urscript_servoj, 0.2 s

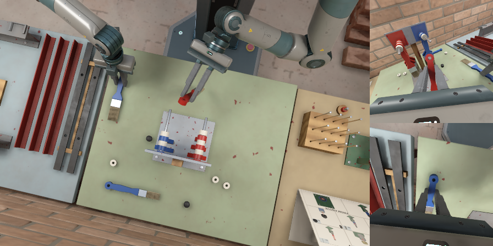R joints 14 62 -59 132 27 -75 -114, 373 -319 18, 26 0 -97, -1 100 0, 22. L joints 11 16 -79 135 -43 -86 48, 402 -52 184, 86 -28 -42, -35 -93 -9, 22. Torso joints 846. Base. Camera 594 -15 1166, -10 -3 -99, -22 98 -1
servoj([0.2401, 1.0755, -1.0253, 2.2961, 0.4669, -1.3138, -1.9831]) # right
rq_move(211) # right
servoj([0.1876, 0.2780, -1.3774, 2.3599, -0.7425, -1.5066, 0.8433]) # left
rq_move(212) # left
set_torso([0.846])
set_base([0.000, 0.000, 0.0000])

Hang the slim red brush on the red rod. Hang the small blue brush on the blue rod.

servoj([0.2396, 1.0735, -1.0259, 2.2920, 0.4657, -1.3109, -1.9835]) # right
rq_move(255) # right
servoj([0.1050, 0.3503, -1.4248, 2.2162, -1.2646, -1.3724, 1.2054]) # left
rq_move(255) # left
